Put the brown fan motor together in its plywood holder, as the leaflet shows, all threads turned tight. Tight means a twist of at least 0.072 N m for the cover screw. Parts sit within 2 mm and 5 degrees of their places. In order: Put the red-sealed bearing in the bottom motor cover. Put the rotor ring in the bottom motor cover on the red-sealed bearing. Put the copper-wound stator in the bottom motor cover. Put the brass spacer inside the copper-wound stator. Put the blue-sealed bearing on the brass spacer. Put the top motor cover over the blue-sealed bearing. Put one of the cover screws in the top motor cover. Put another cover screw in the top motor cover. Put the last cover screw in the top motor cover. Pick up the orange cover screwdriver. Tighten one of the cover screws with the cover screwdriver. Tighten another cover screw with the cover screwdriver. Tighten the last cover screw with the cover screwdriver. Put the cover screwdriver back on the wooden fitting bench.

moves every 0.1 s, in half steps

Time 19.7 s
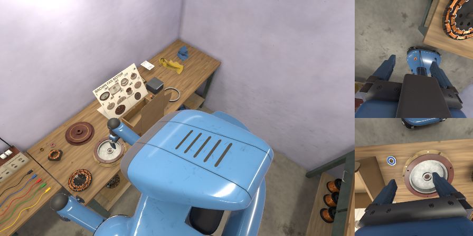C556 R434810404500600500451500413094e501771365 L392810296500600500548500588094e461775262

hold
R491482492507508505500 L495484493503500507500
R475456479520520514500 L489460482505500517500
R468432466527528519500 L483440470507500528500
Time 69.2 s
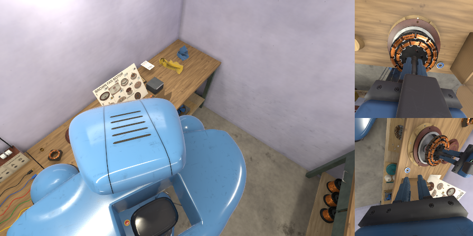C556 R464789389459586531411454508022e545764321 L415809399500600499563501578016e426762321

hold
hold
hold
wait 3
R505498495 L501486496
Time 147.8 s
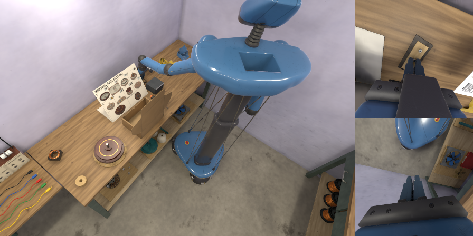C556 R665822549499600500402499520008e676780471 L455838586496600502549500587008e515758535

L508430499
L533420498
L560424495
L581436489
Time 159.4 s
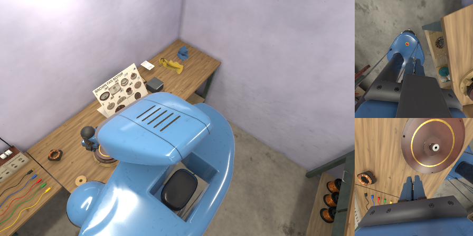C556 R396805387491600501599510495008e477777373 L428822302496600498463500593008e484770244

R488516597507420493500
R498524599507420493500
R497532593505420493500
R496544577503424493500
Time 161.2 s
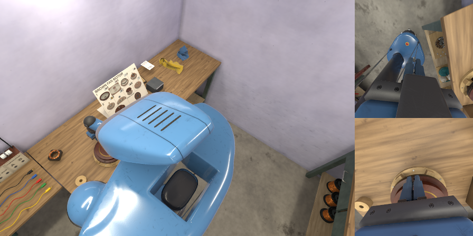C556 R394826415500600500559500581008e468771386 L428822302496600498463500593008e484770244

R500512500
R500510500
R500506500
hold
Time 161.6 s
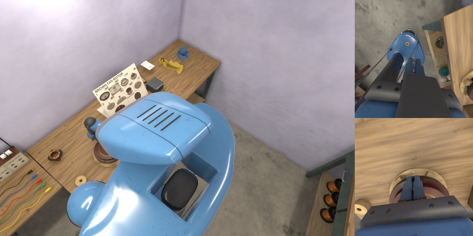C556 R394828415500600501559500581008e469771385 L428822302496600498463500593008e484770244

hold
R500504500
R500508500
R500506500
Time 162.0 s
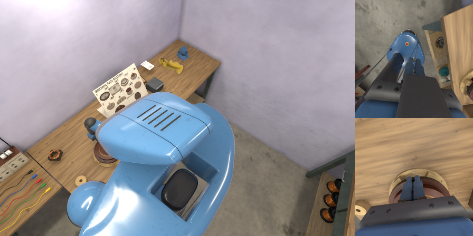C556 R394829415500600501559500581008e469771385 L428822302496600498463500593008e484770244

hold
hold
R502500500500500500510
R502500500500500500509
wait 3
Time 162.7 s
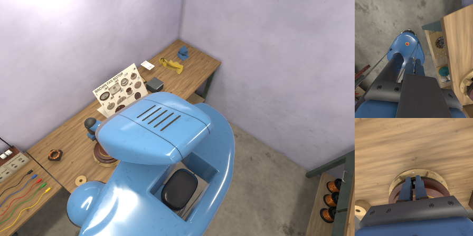C556 R394829415500600501559500581017e469771385 L428822302496600498463500593008e484770244

hold
hold
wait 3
R498498500
hold
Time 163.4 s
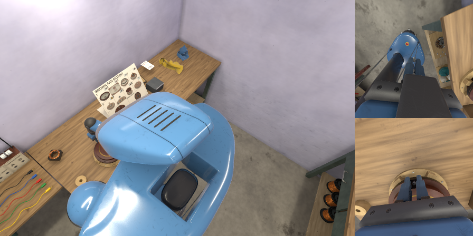C556 R394829415500600501559500581017e469771385 L428822302496600498463500593008e484770244

hold
hold
R500470500500500502500
R502442498503502507500
R510438492509504520500
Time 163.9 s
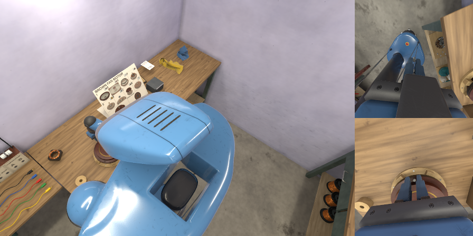C556 R394823415497600502559500581017e470771385 L428822302496600498463500593008e484770244

R521446486512504533500
R530448479513506539500
R535448476513506541500
R538450472513506541500
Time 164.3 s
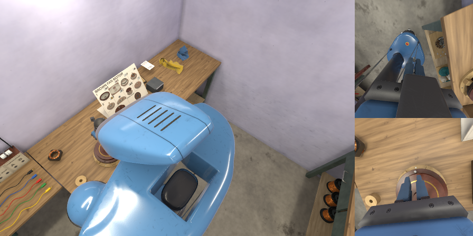C556 R399811411470595512561510579017e488780378 L428822302496600498463500593008e484770244

R540448471510506543500
R547442468508506542500
R551438465508506542500 L499498506
R556438462504508542500 L489494535504496503500
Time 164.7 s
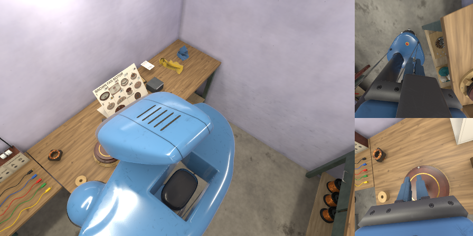C556 R409798404443580520559523577017e512785369 L428822302496600498463500593008e483770244

R559440458501506537500 L479490569505490505500
R554454449494504531500 L473486593507488503500
R543480445489504526500 L469486602509488504500
R512526457487504518500 L468486606509490504500
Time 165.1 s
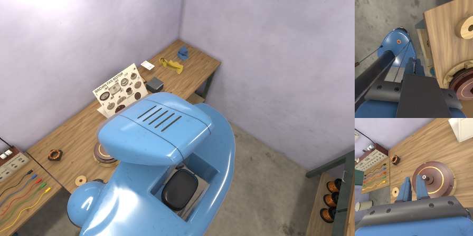C556 R421789393427565521555539573017e535782362 L422819320492600503456494589008e468779253

R491568472486504510500 L470484606510492502500
R508582481487506502500 L470482606510492502500
R541578485489506496500 L472482605510494502500
R572560487488508488500 L479480604508494501500
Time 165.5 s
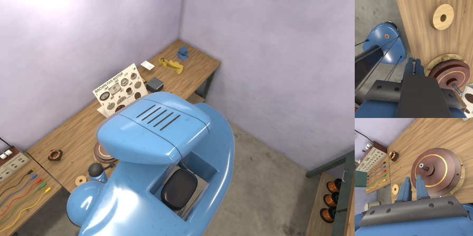C556 R424804388426565518557547567017e545779361 L415816344490599509451488586008e455784271

R592544489487510481500 L485476603508494501500
R599532492489512473500 L493472604506496501500
R603528493488512467500 L499470604506496499500
R601526492486512465500 L505466603505496497500
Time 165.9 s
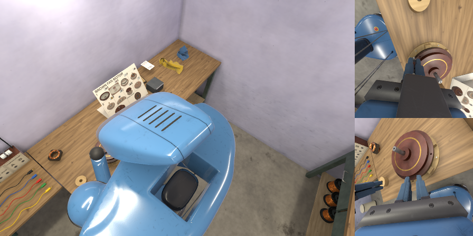C556 R445812386441579517571541557017e557773357 L414810367489599513447484583008e446784291

R599528492485514461500 L512464600
R597526492485514459500 L521464597501498496500
R597522492485514459500 L529468595499496496500
R595520491483514458500 L539482595497496495500
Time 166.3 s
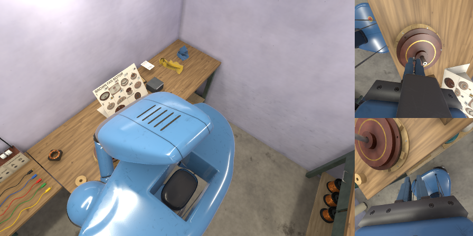C556 R467818384468594512586524545017e561770352 L418803389492599512445485582008e442779312

R591520491483514458500 L546502590495498495500
R583518489483514460500 L553530577493498497500
R573514491484512465500 L558552562491498496500
R544508494490506478500 L553564542489498496500
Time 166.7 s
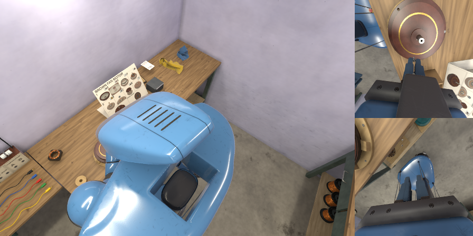C556 R485822382496600502594503534017e559770346 L429808406495600505443493582008e444772327

L546566527491498496500
L536556515492500499500
L525540509494500499500
L513522505
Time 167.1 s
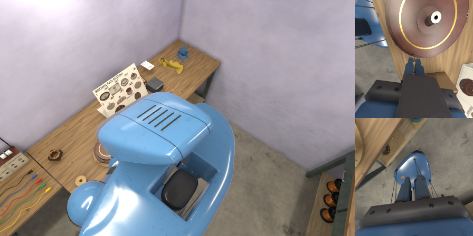C556 R487822382500600500594500534017e558770345 L437820411496600498442499582008e446768333

hold
hold
L498500498498500500500
hold
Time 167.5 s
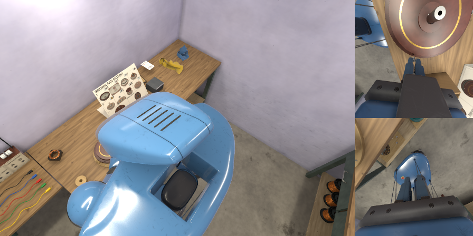C556 R487822382500600500594500534017e558770345 L438821411497600498442500582008e446768333

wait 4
L500500498
hold
hold
hold
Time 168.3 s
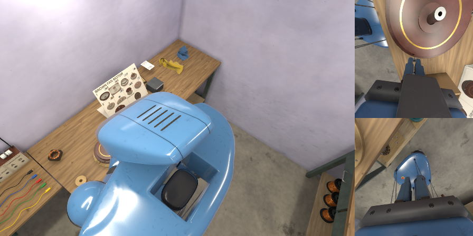C556 R487822382500600500594500534017e558770345 L438821411497600497442500582008e446768333

L502514498
L503526496
L503524496
L500516500
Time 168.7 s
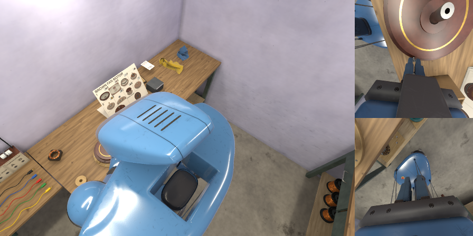C556 R487822382500600500594500534017e558770345 L438825410497600497442500582008e447769332

L500512500
L500510500
L500506500
hold
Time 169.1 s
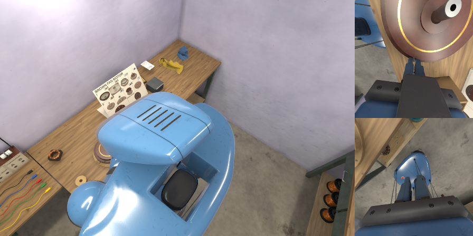C556 R487822382500600500594500534017e558770345 L438828410497600497442500582008e447769332

hold
L500504498
L500508498
L500508500
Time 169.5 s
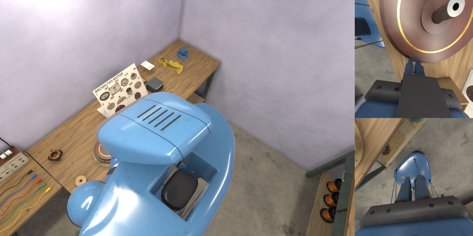C556 R487822382500600500594500534017e558770345 L438829410496600497442500582008e447769332

hold
hold
L500498500
L500498500500498500510
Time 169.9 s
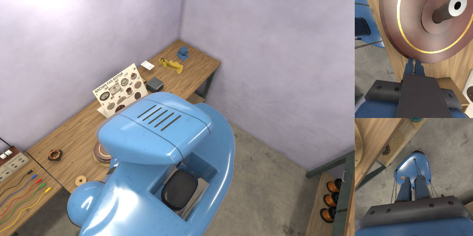C556 R487822382500600500594500534017e558770345 L438829410497600497442500582008e447769332

L500500500500498500509
L500500500
hold
hold
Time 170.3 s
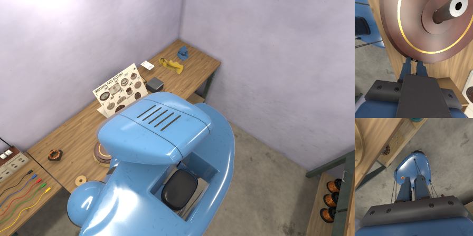C556 R487822382500600500594500534017e558770345 L438829410497600497442500581017e447769332

hold
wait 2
L498464500502500500500
L491432494506500501500
L466436475512500502500
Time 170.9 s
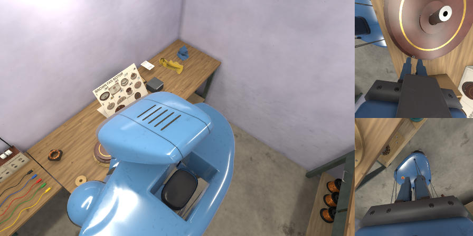C556 R487822382500600500594500534017e558770345 L437822410496600500442498581017e446770331

L444460453516500503500
L448482427518500503500
L467496406515500505500
L478502398513500505500
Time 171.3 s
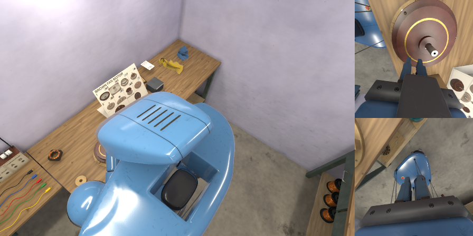C556 R487822382500600500594500534017e558770345 L428816395494599512442486580017e445779312

L485502397513500505500
L489504396509500506500
L492506393507500505500
L493508393
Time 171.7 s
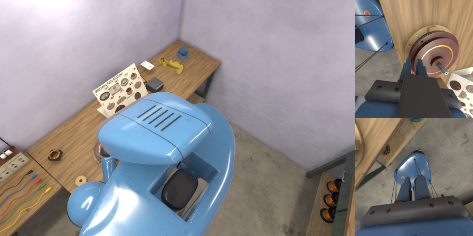C556 R487822382500600500594500534017e558770345 L425817373490597521443478579017e449785287

L495508393501500504500
L499508394497500504500
L502508392494498501500
L504510393492498501500
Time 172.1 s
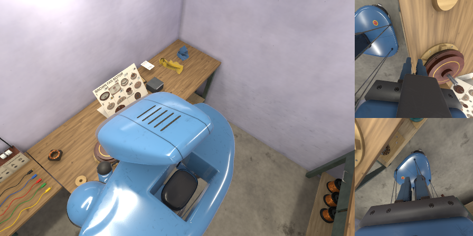C556 R487822382500600500594500534017e558770345 L425818349489597520443477579017e456783264

L504510393490500500500
L504510391486500499500
L506510391484500497500
L506510391483500495500
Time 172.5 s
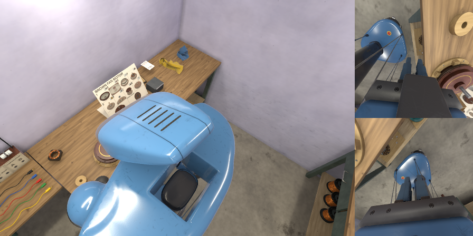C556 R487822382500600500594500534017e558770345 L426821325490599511443485581017e466777248

L506510391481500494500
L507508399483500493500
L508508414485498491500
L505504450
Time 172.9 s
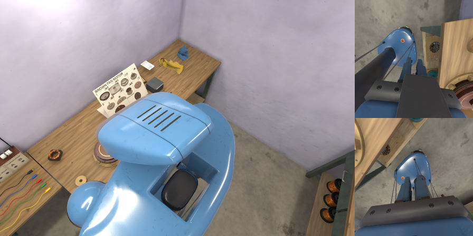C556 R487822382500600500594500534017e558770345 L428822303496600499442498581017e483770244

L501502484496500499500
hold
hold
hold
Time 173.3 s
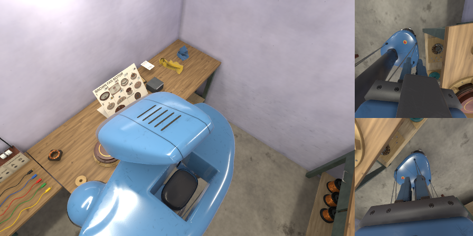C556 R487822382500600500594500534017e558770345 L428823301496600498442499581017e485770244

hold
B500498498
B501491494
B503480487
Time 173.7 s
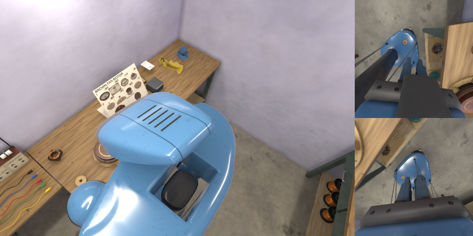C556 R488822383500600501594500533017e559770346 L428823303496600498443499582017e485770246

B504470480
L504498509498500500500 B504462474
B505455470
B506449466
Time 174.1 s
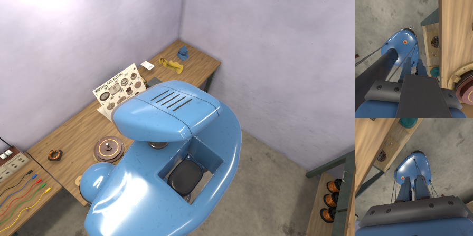C556 R501822398500600500597500526017e569770355 L436823322496600498449500586017e488770261

R502500500 L500498500 B505446463
B505445462
B505446463
B506449465
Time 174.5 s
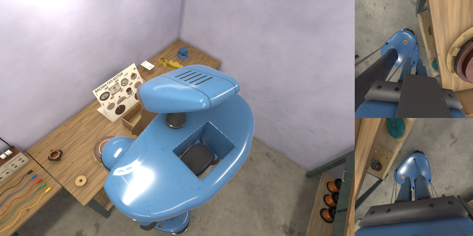C556 R524822418500600500599500515017e586770368 L450823350496600498459500591017e495770283

B505453468
B504459472
B504467478
B503477484
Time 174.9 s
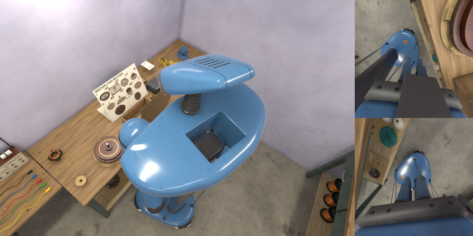C556 R543822431500600500600500506017e600770376 L463822370496600498467500594017e501770300

B502487490
B501494495
B504491494
B509481486
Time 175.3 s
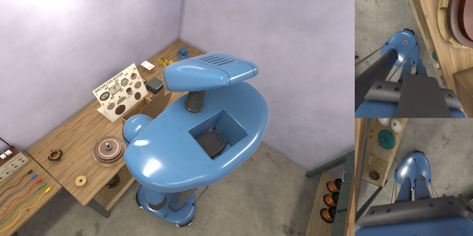C556 R547822434500600501600500504017e604770378 L466823375496600499469500595017e503770304

B514469478
B518458471
B522450465
B524445461
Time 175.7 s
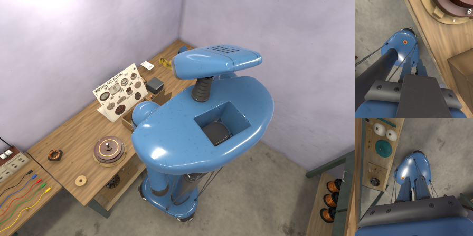C556 R563822449500600500600500495017e614770388 L477823397496600499478500597017e508770323

B524443459
L499500496 B524443458
B523445460
B521450464
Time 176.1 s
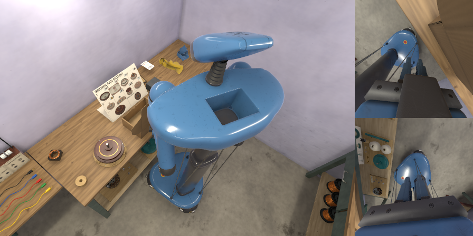C556 R588822469500600500598500483017e631770401 L496823428496600500490500599017e517770350

B518457469
B515467475
B510477483
B505489492
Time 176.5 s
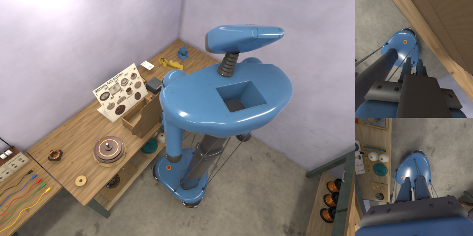C556 R605823479500600500597500475017e642770408 L511823446495600499498500600017e525770366

B504495495
B509491491
B518481483
B526471476
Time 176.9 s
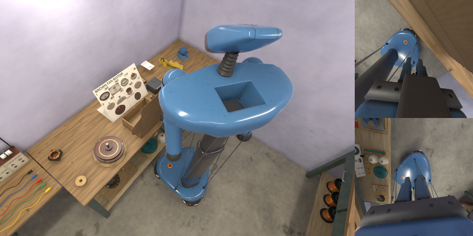C556 R608821481501600501596500472017e645770412 L513823451496600501501499600017e526770373

B532463469
B537457464
B540454460
B540453459
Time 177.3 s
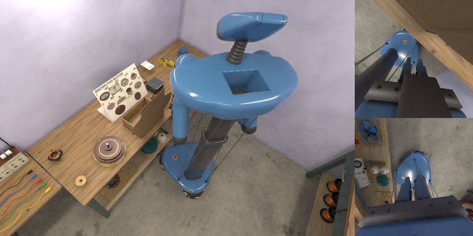C556 R629822500500600500592500462017e656770425 L531823480496600500511500599017e534770400

B539454459
B537457462
B534461466
B529467471
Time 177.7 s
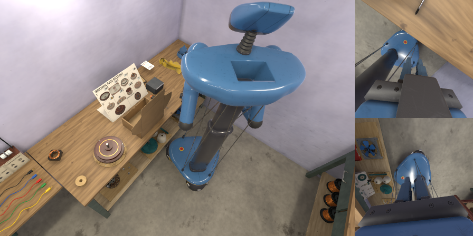C556 R651822515500600500587500451017e670770437 L551823506496600501523500597017e546770426

B522475478
B514484486
hold
hold
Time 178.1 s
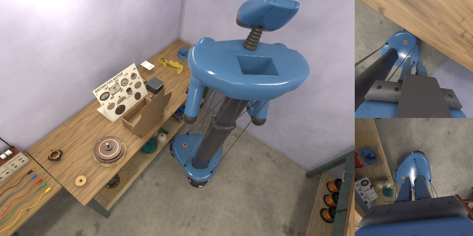C556 R661823520500600500585500447017e676770441 L561823516495600501527501596017e551770436

hold
hold
hold
hold
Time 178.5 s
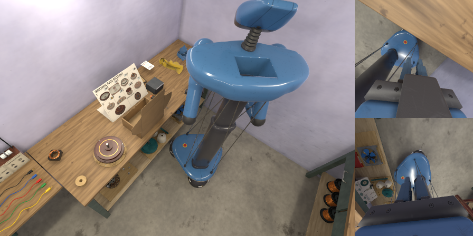C556 R660822519500600500585500447017e675770441 L560823515496600501527500596017e551770436

hold
hold
hold
L473498523502504500503
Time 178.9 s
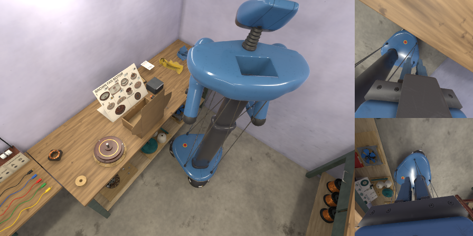C556 R660822520500600500585500447017e675770441 L560823515496600501527500596017e551770436

L450494552502506502500
L436492569501508504500
L429492574501510504500
L425492576501510504500
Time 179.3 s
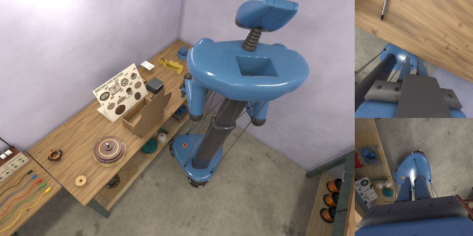C556 R661822520500600500585500447017e675770441 L547821529494600503533499594020e565777450

L423490575503510505500
L423490575503510505500
L425492576501508504500
L427492576501508504500
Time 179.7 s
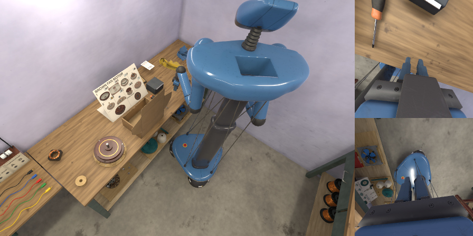C556 R660822519500600500585500447017e675770441 L530820545492600505540499592020e564784471

L425492574503510505500
L424492571503510505500
L422494571503508505500
L419496566503508505500
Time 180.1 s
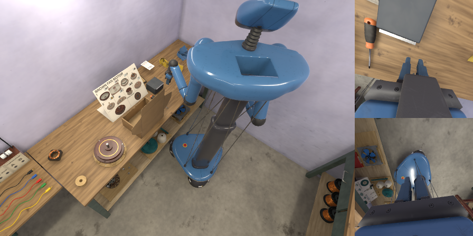C556 R660822520500600500585500447017e675770441 L513818561490599507546498589020e556785490

L417498564503508505500
L415498562503508505500
L414500559503508507500
L412502557503508507500
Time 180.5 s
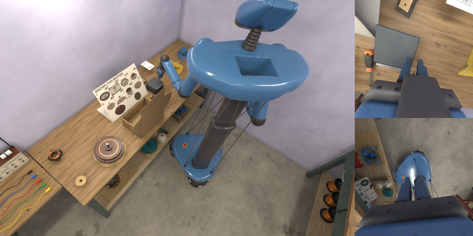C556 R660822520500600500585500447017e675770441 L494818575487599510552498586020e545781505

L411504553503508505500
L408510548503508505500
L404516543503508507500
L406520537503508507500
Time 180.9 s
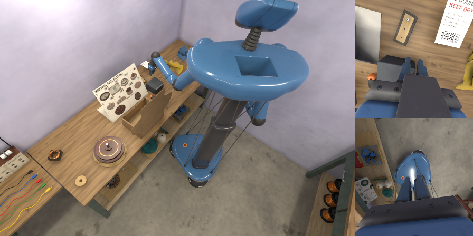C556 R660822520500600500585500447017e675770441 L474820586484598512557499582020e533775517

L407526531503508505500
L414530523503508505500
L426530515503506505500
L442526507503504505500
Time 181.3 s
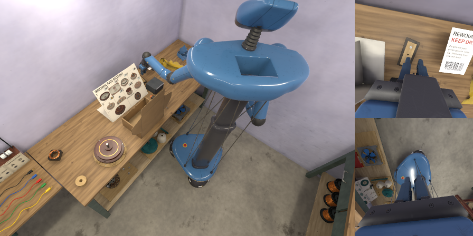C556 R660822520500600500585500447017e675770441 L455827591482597515562499579020e520766524

L459520503501504504500
L482512501
hold
L500500500
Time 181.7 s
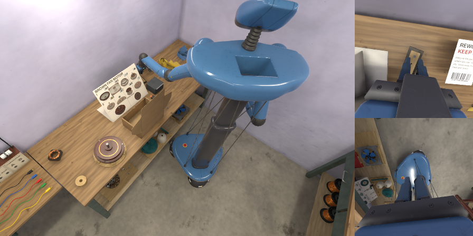C556 R660822520500600500585500447017e675770441 L449829591481597515563500578020e517763526

hold
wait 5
L502500500
hold
hold
